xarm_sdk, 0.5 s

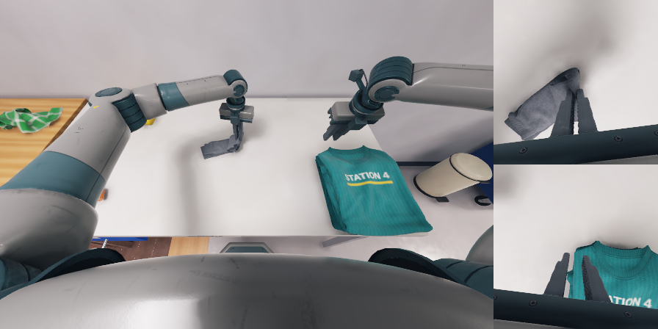R 536 -310 974, 25 0 -97, 1 -100 1, 24. L 643 36 851, 0 -1 -100, -19 -98 1, 7. Base. Head 0 57. Camera 126 -2 1428, 54 0 -84, 0 -100 0
right.set_servo_cartesian([536.4, -309.5, 974.0, 179.7, -14.7, 0.6])
right.set_gripper_position(162)
left.set_servo_cartesian([643.4, 35.8, 851.4, 179.2, -0.3, -11.1])
left.set_gripper_position(46)
base.move(0.0, 0.0, 0.0)
head.move(0.0, 57.3)

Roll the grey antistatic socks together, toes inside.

right.set_servo_cartesian([536.5, -309.6, 973.7, 179.6, -14.7, 0.6])
left.set_servo_cartesian([639.9, 61.2, 872.5, 163.5, -0.1, -0.6])
left.set_gripper_position(36)
head.move(0.0, 57.2)
